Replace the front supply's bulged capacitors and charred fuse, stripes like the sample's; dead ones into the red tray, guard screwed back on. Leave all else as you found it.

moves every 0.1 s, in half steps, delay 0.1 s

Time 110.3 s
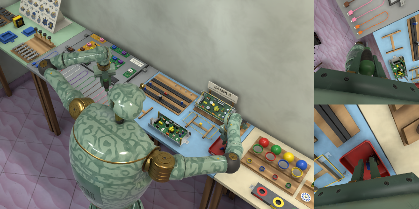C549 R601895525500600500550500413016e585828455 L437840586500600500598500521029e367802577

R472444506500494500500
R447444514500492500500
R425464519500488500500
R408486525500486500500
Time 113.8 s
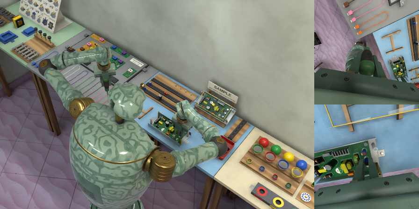C549 R540892542500600500577500436011e575832479 L437840586500600500598500521029e367802577

R529444488500506500500
R559450480500510500500
R580472472500516500500
R592490467500518500500
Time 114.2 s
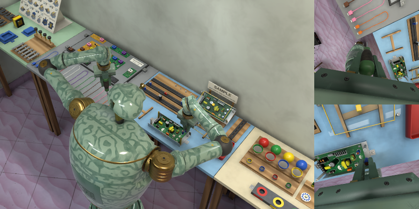C549 R549881539500600500573500432011e579824475 L437840586500600500598500521029e367802577

R598498467500518500500e524500440
R600500467500518500500
R602500465500520500500
R598500467500518498500
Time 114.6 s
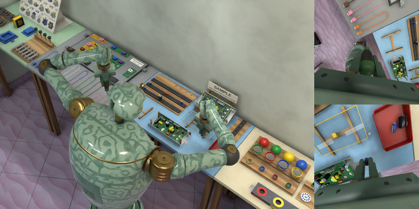C549 R571881532499600500562501422011e584823462 L437840586500600500598500521029e367802577

R594500469500518498500
R586504472500516500500
R561518480500512500500
R529528490500506498500
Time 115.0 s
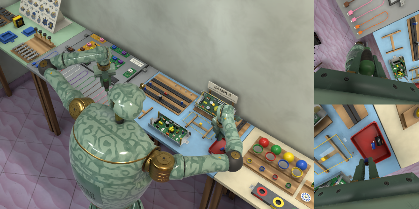C549 R591882525499600500552501414011e587821453 L437840586500600500598500521029e367802577

R510520495
hold
hold
R500500500
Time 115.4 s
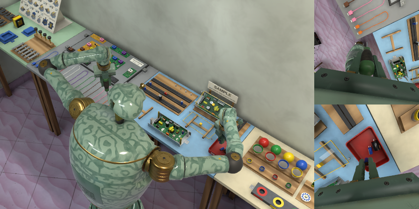C549 R593885524500600500550500414011e586823452 L437840586500600500598500521029e367802577

hold
R498502500
R498520500
R498538502
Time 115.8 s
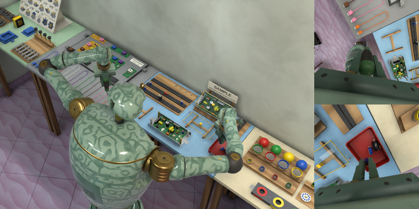C549 R593886524500600500550500414011e586823452 L437840586500600500598500521029e367802577

R498546502
R500540500500500500510
R500524498500500500505
hold
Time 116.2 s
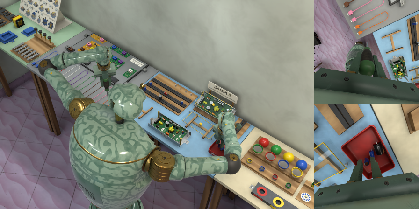C549 R593895525500600500550500414018e585827454 L437840586500600500598500521029e367802577

hold
hold
hold
hold
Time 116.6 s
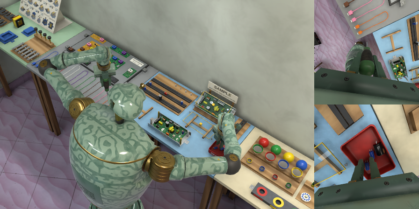C549 R593896525500600500550500414016e585828454 L437840586500600500598500521029e367802577

hold
R498478500
R494456502
R471446512500494500500
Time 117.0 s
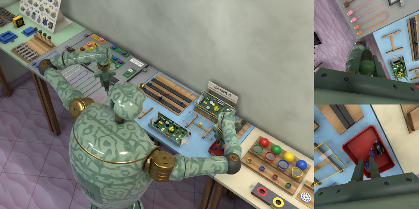C549 R592892525500600500550500414016e586827454 L437840586500600500598500521029e367802577

R445450522500488500500e499484518
R424466533500484500500e494494530
R411488540500482500500e487502545
R405498541500482500500e484506553
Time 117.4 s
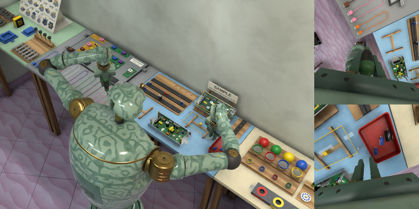C549 R580884531500600500558500419016e585823457 L437840586500600500598500521029e367802577

R405500541500482500500e480506556
R407500541500480500500e476506560
R407500541500480502500
R410506538500482502500
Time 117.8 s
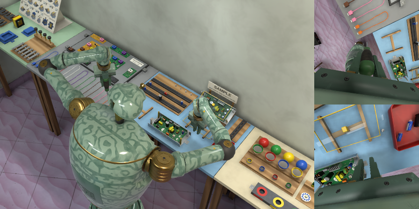C549 R558884540500600500570500429016e581824470 L437840586500600500598500521029e367802577

R420512536500484500500
R446524524500488500500
R475532510
R494524500
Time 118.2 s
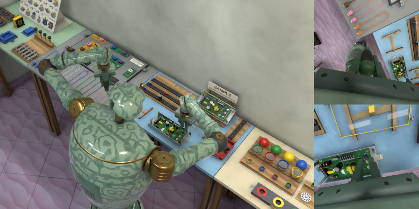C549 R544888547500600499577499436016e575826482 L437840586500600500598500521029e367802577

hold
hold
hold
R502510498
R502522498
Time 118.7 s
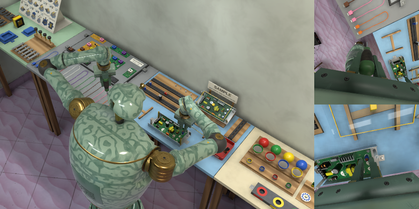C549 R544890547500600500577500436016e574828482 L437840586500600500598500521029e367802577

R502524498
R500520500
R500512500
hold
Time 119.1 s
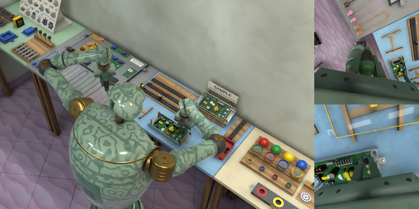C549 R544895547500600500577500436016e574831482 L437840586500600500598500521029e367802577

hold
R500498498500500500483
hold
hold
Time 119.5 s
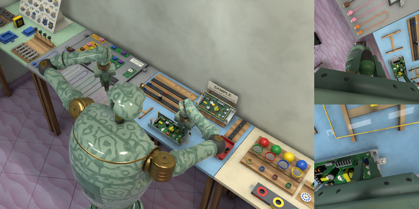C549 R544895547500600500577500436013e573831482 L437840586500600500598500521029e367802577

hold
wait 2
R500488498
R500476498e502494500
R500454498
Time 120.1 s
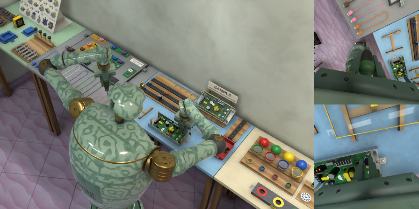C549 R544894547500600500577500436012e574831481 L437840586500600500598500521029e367802577

R504440496
R531442482500506500500
R560456464500512500500
R579476452500516500500
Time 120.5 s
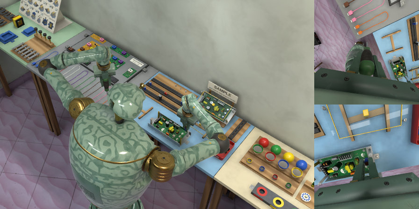C549 R547884545500600500575500434012e576825479 L437840586500600500598500521029e367802577

R588492446500518500500
R590498446500518500500e529500426
R592498443500518500500e523500428
R592500443498518500500e519496432
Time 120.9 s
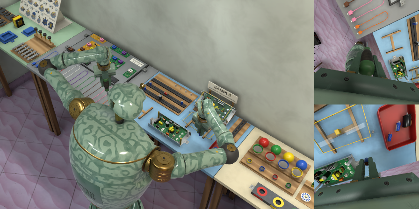C549 R568881532500600500565501424011e584822464 L437840586500600500598500521029e367802577

R590500446500518500500
R590500446500518498500
R583504450500516498500
R556518466500512500500
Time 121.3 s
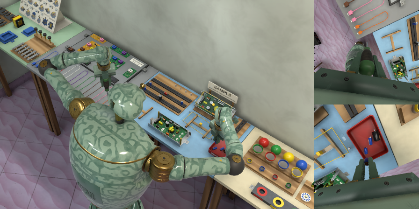C549 R588881520500600500554500416011e587821449 L437840586500600500598500521029e367802577

R529530482
R512522493498502498500
hold
hold
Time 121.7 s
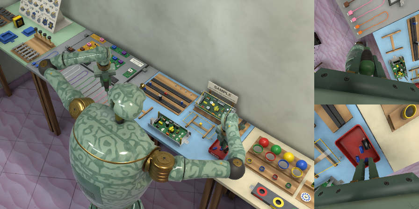C549 R594886516500600500551500414011e587823445 L437840586500600500598500521029e367802577

hold
R496518496
R493536492
R496540494
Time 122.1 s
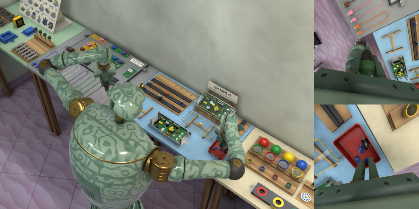C549 R594887516500600499551499414011e587823445 L437840586500600500598500521029e367802577

R500536498502500500510
R500522500502500500505
hold
hold
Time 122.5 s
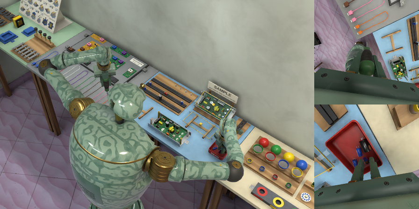C549 R593895515500600500551500414016e587827444 L437840586500600500598500521029e367802577

hold
hold
R500478500
R494458502500500500509
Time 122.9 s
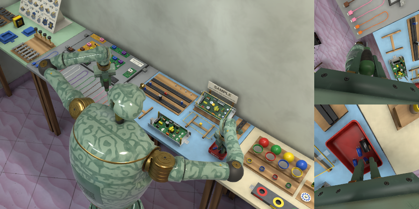C549 R593894515500600500551500414016e587827444 L437840586500600500598500521029e367802577

R471450512500498500500
R446452524500494500500
R426470535500490500500
R415490540498490500500
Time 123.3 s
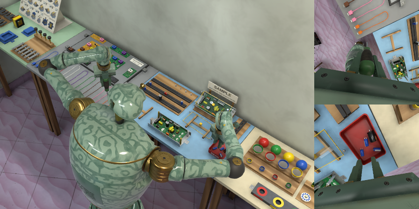C549 R585884520500600501553500415025e587823446 L437840586500600500598500521029e367802577

R411500542498490500500e488514555
R411500542500490502500
R411500540500490502500
R409500543500490500500
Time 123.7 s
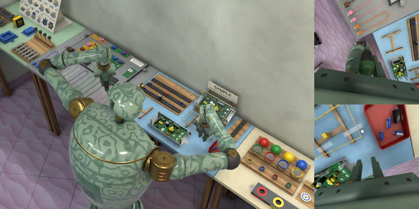C549 R566884529500600500560500420025e585824458 L437840586500600500598500521029e367802577

R409498543502490500500
R409498543500490500500
R411500540500490500500
R411500542500488502500e461512567
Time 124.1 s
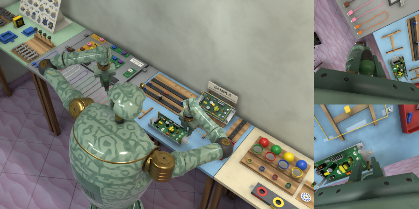C549 R546884539501600499566499425025e580825473 L437840586500600500598500521029e367802577

R413498542502488502500e456514563
R411498542502490500500e450508566
R411498540500490500500e444504564
R411500540500490500500
